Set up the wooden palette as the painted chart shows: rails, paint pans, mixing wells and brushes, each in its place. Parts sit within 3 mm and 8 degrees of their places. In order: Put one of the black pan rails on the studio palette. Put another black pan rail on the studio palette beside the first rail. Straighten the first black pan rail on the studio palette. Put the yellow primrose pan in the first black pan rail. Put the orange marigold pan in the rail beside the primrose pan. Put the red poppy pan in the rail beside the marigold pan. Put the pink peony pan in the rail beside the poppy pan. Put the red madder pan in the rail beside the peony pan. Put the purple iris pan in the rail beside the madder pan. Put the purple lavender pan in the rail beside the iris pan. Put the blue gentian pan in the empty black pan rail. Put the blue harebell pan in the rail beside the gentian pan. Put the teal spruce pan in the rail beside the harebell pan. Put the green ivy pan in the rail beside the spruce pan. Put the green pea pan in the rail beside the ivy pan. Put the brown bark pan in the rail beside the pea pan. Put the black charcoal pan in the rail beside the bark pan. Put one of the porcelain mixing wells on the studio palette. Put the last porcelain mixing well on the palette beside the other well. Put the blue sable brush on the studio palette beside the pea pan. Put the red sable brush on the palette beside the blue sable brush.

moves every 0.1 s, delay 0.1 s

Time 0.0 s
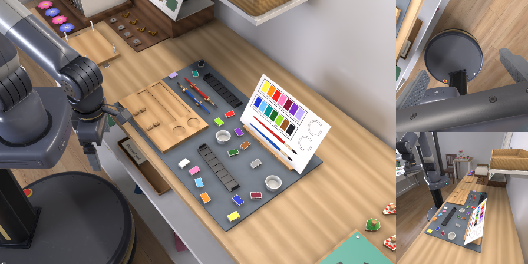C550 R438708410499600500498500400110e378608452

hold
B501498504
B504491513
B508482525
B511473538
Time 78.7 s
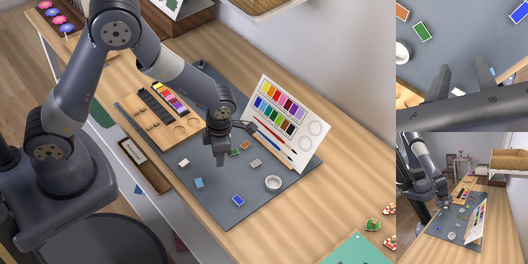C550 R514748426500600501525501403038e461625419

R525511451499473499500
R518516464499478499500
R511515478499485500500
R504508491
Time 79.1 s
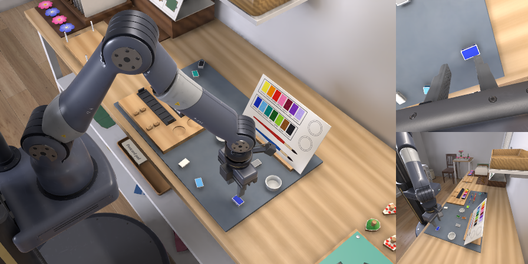C550 R522753408500600501556501417038e467629411

R500501498500499499500
R500499500500500499500
hold
R500505501500499500500
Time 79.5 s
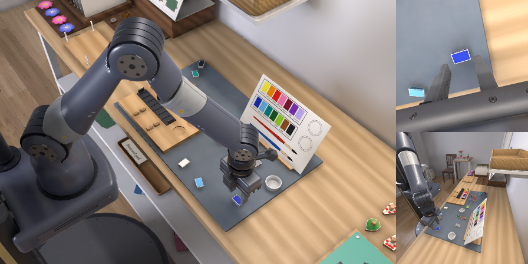C550 R523755405500600500560500420038e469631410

R500513502500498500500
R500518502500498500500
R500517501
R500511500
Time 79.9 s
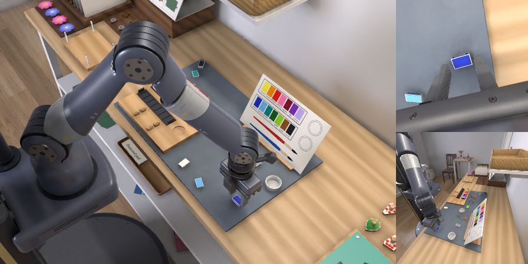C550 R524760406500600500562500422038e472634410

R500505500
R499501500500500500487
hold
hold
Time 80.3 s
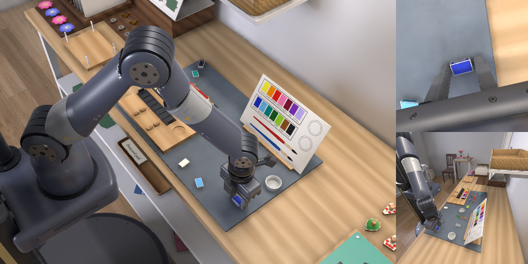C550 R524763406500600500562500422035e474636410

hold
R498489501500502500500
R496471504500505500494
R488463516500510500500
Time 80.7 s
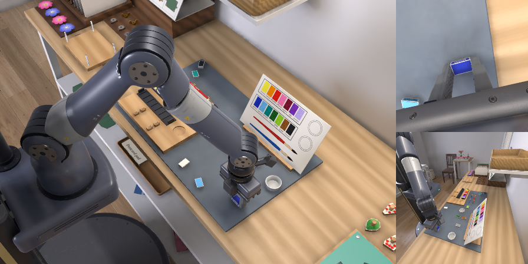C550 R524761406500600500561500421029e473635410

R474468534500517500500
R464478548500522500500
R460489553500523500500
R460496554501523501500
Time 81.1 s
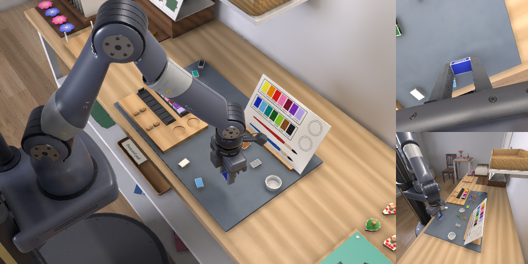C550 R514748420501600500541499409029e460624418

R459499556501524501500
R460500555501524500500
R459500555501523500500
R460500555501523501500
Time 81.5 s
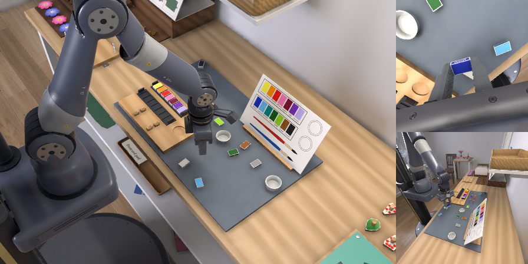C550 R497747444500600499507499400029e450619429

R460501555501523501500
R459501555501523500500
R459500555501524500500
R460500556501524501500
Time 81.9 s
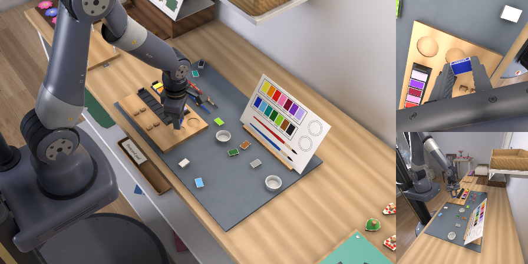C550 R480747467501600499472499404029e442617440

R460500556502523501500
R460502555501523501500
R460504555501524501500
R465510549501521501500
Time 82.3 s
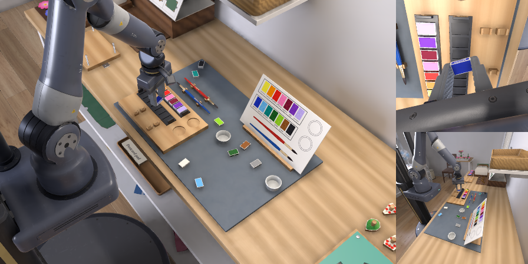C550 R462747492500600499440500420029e434619452

R474517536501517500500
R484516522501512500500
R493508509
hold
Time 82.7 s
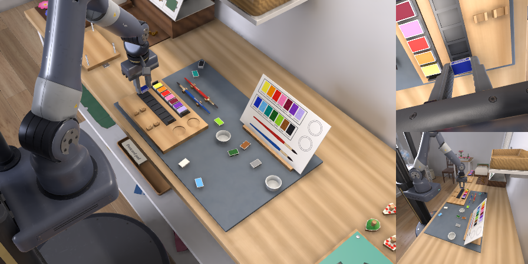C550 R451753508501600500421500438029e430625464

hold
hold
hold
R501507499
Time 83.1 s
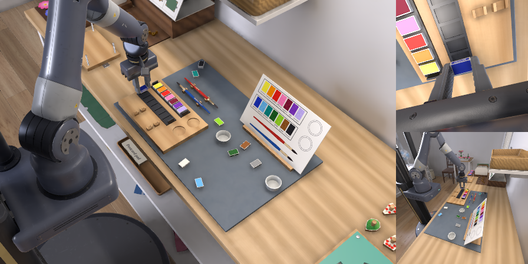C550 R450753509500600500421500439029e430625464

R502514499500501500500
R502514499
R501509499
R500504499
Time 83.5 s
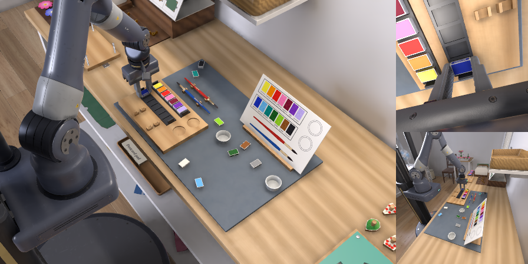C550 R451759509500600500420500439029e432627467

hold
hold
R500501499500500500510
R500501499500500500509
hold
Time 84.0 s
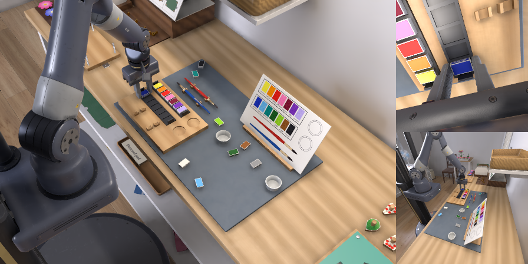C550 R451759509500600500420500439037e432628468

hold
R502491495500498500500
R505476488500494500500
R513471474501488500500
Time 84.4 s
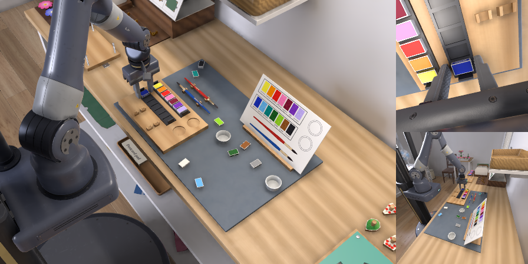C550 R452757507500600500422500438038e432627467

R523478456500482500500
R530488444500479500500
R531495441500479500500
R532499440499478499500
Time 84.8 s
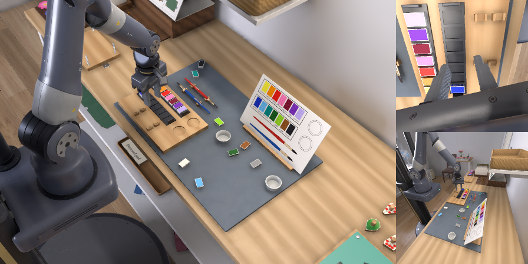C550 R463748485500600501445501417038e435618449

R532500439499478499500
R532500440499478500500
R533500439499478500500
R533500439499478499500
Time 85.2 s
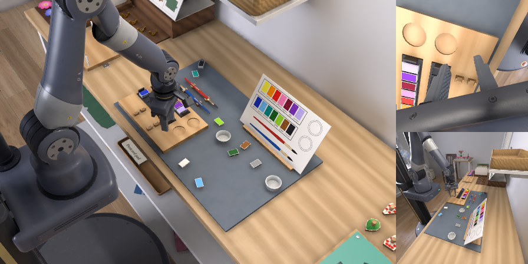C550 R475748462499600500471500404038e440616439

R533500439499478499500
R532502440499478499500
R532505440499478499500
R528510447499480499500
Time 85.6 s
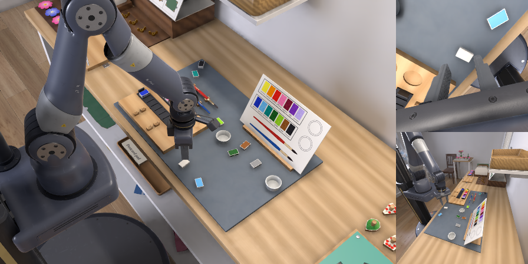C550 R489749436500600501504501400038e446617427

R522517460499483500500
R514516476499489500500
R506508490
R501501498499499499500
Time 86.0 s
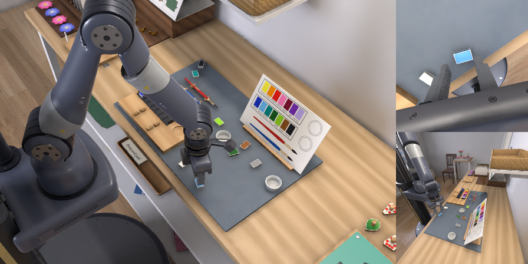C550 R497755421499600501525501403038e457621418

hold
hold
hold
R500509500
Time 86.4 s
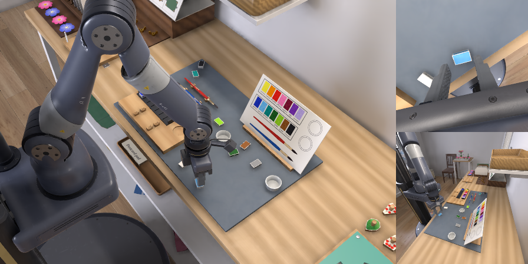C550 R497755421500600500525500403038e456621418

R500518500
R500519500
R500515500
R500508499
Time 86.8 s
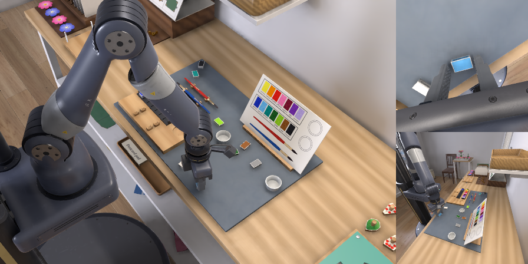C550 R497762421500600500525500403038e462625419

R499502499500500500487
hold
hold
hold
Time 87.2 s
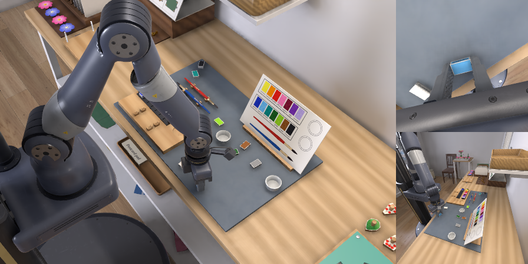C550 R497763421500600500525500403030e463626419

R500496501500501500500
R498481503500504500494
R495466509500507500500
R486465526501513500500
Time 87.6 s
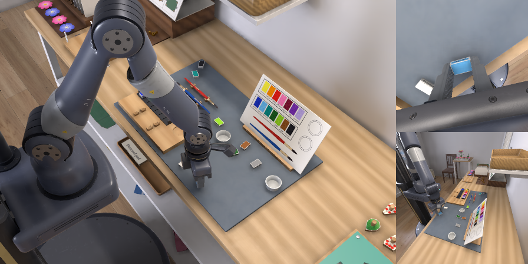C550 R496755423500600500520500402029e456621419

R476473544501519500500
R471483554500522500500
R469493557501522501500
R469498558501522501500
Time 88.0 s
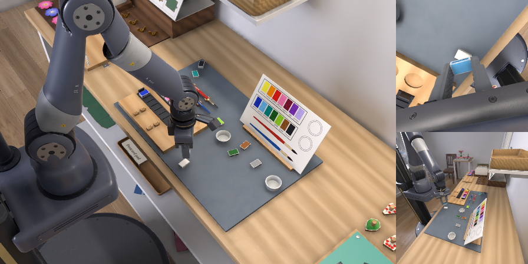C550 R486747441501600499493499400029e445616426

R469500559501522501500
R469500559501522501500
R469500558501522500500
R469501559501522500500
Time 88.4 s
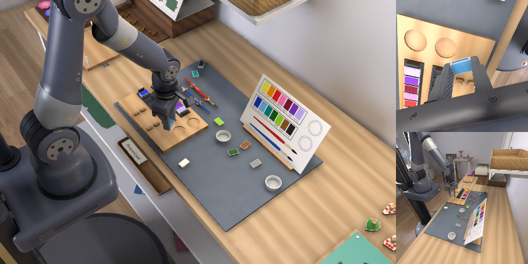C550 R473747467500600499460499408029e439616438

R469501560501522501500
R470504558501522501500
R471508556501522501500
R476514544501519500500
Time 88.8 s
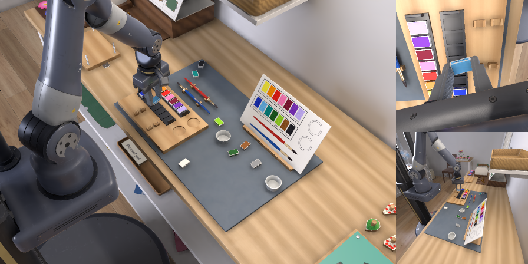C550 R460748492500600499433500426029e434619451

R484517531501514500500
R492512516501508501500
hold
R500500499501500500500
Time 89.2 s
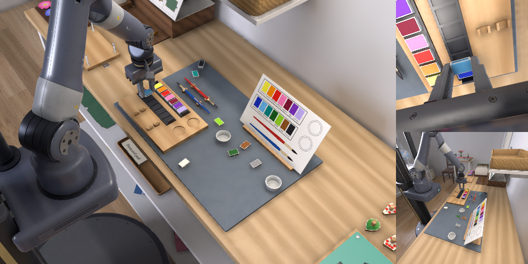C550 R454754504500600500420500439029e432624462

hold
hold
R501507499
R500514500
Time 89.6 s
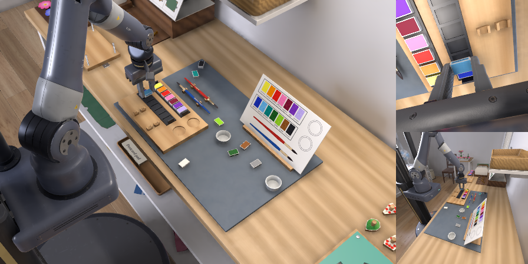C550 R454754504500600500421500439029e433624462

R500514500
R500509499
R500505499
R500501499
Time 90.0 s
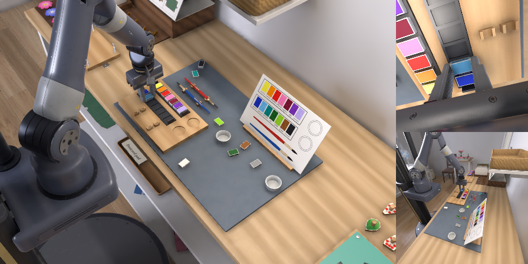C550 R454759504500600500421500439029e434627466

hold
hold
R500501499500500500510
R500501499500500500509
hold
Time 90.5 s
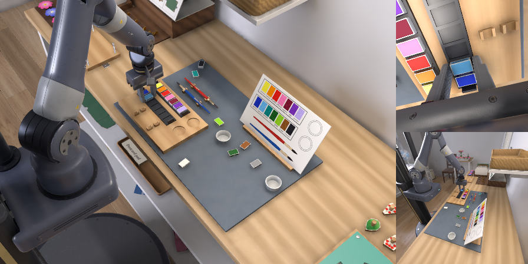C550 R454759504500600500421500439038e434627466

hold
R500491499500497500500
R500476499500493500500
R507468508501486500500
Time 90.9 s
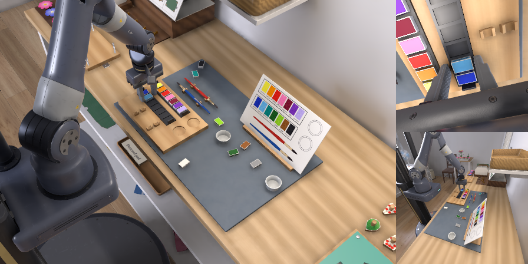C550 R454755504500600500424500435038e433625463

R519471523500476500500
R531481534500470500500
R540492536500469500500
R544499536500469499500
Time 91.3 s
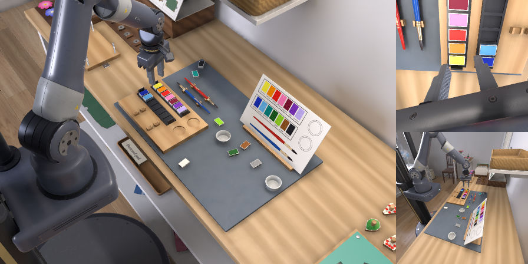C550 R464746515500600500451500413038e434625463

R544503538500469499500
R542509536500469500500
R541517531501469500500
R535522523501472499500
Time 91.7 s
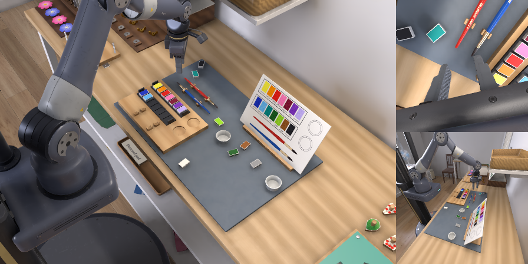C550 R486750532499600500501500400038e448642475

R527523514501477499500
R517518507501485500500
R507508502501494500500
hold
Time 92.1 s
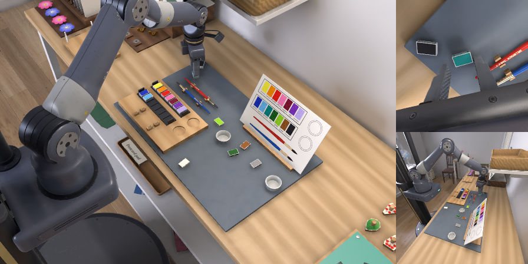C550 R494758537499600500525500403038e453651479

R499499498500500499500
hold
hold
hold
R500504499
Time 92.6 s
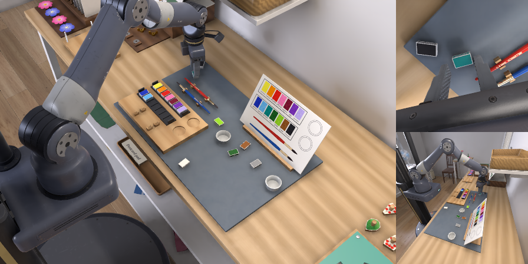C550 R494758537500600500525500403038e453651479

R500508498
R500510498
R500508499
R500504499
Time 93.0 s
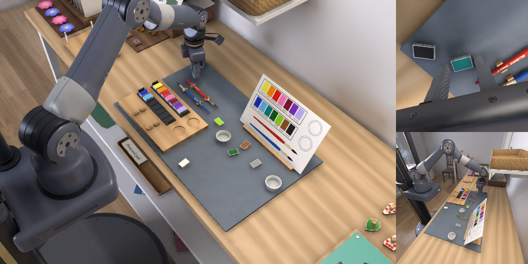C550 R494761536500600500525500403038e454653480

R499500499500500500487
hold
R500499499
hold
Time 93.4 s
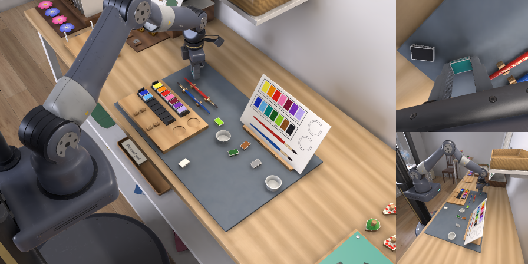C550 R494763536500600500525500403030e454654480

R499496498501501500500
R496481495501508500494
R491466489500516500500
R477465475500526500500
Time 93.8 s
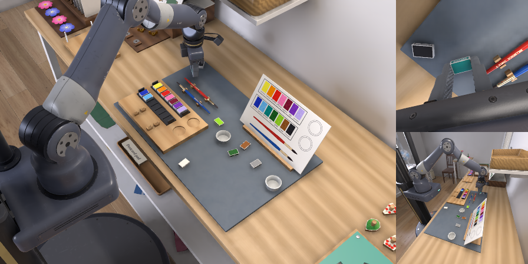C550 R493757535500600501516501401029e453651479

R464474462500534501500
R458485454500536501500
R455494452499537501500
R454501451499537501500
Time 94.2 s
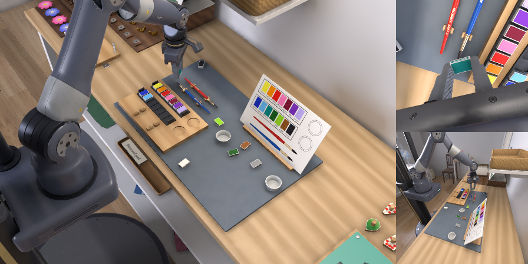C550 R477748519500600501467501405029e444633468

R456506453500537500500
R465512462500531500500
R476515473500524501500
R488511485500514501500
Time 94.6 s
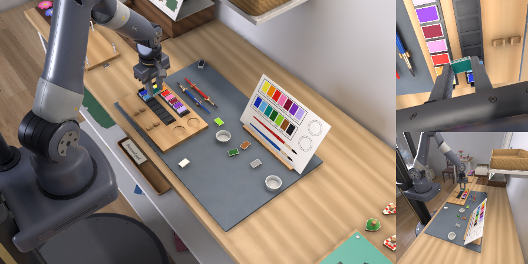C550 R460752501501600500426501433029e435623460

hold
R499500499
hold
R500501499
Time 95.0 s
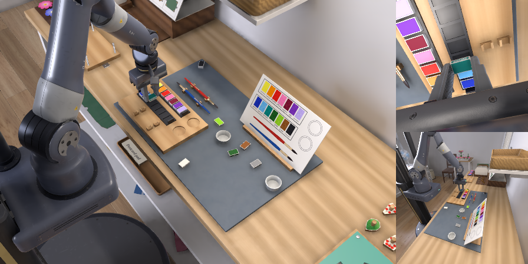C550 R458754499500600500421500439029e435623460

R500506500
R500512500
R500512500
R500509499
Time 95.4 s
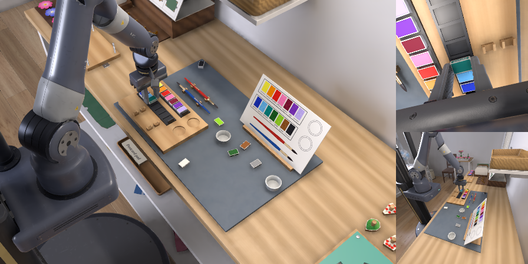C550 R458757499500600500421500439029e436625462

R500504499
hold
hold
R500502499500500500510
R500502499500500500509
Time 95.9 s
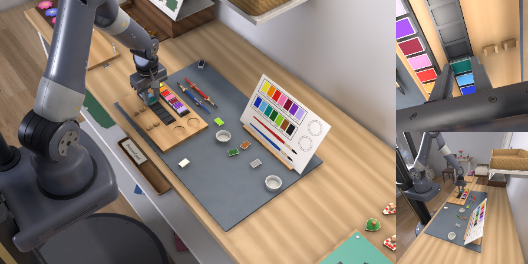C550 R458758499500600500421500439029e436626463

hold
hold
R503490497500501500500
R509475492500502500500
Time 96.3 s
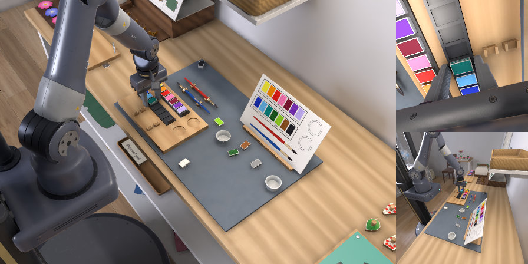C550 R458759499500600500421500439038e437626463

R522471481500504500500
R538480468500506500500
R549489460500506500500
R552495458500506500500
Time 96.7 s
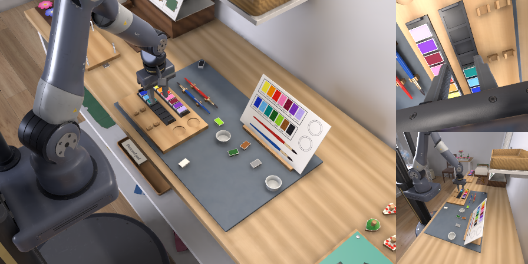C550 R467749492500600500417500444038e438621453

R553498458500507499500
R553500457499507499500
R553500457499507500500
R553500457500507500500
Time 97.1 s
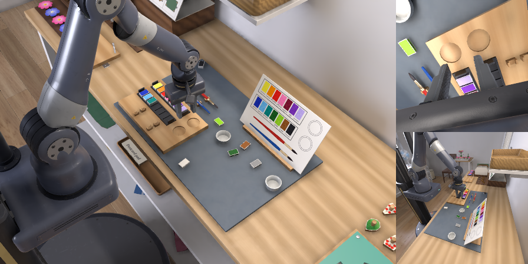C550 R490748473500600500412500452038e448622444

R554502457500507499500
R553505458499507499500
R546510464499506499500
R535516472500505499500
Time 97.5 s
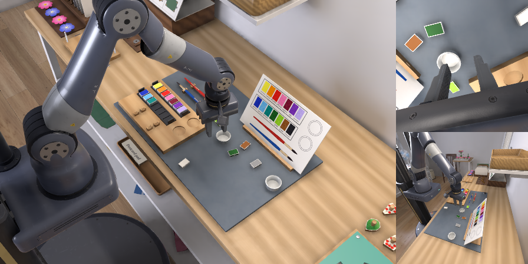C550 R513749455500600501408500462038e461627435

R521516483500503499500
R508508493
R501501498
hold
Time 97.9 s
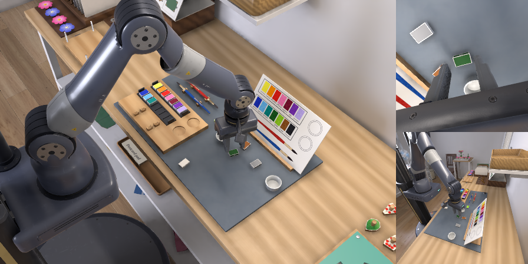C550 R523755447500600501406500466038e469632432

hold
R500509500
R500518501500501500500
R500519500
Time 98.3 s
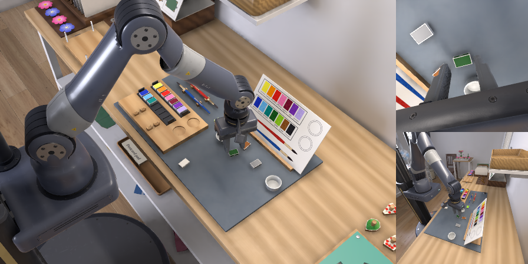C550 R523756447500600500406500466038e469633432

R499515500
R499508500500500500500
R499502500500500500487
hold
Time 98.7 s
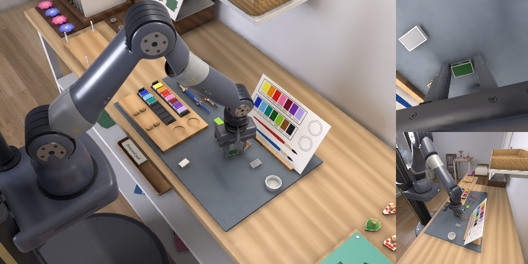C550 R523763447500600500406500467038e473637433

hold
hold
R499496499
R497481501500499500494
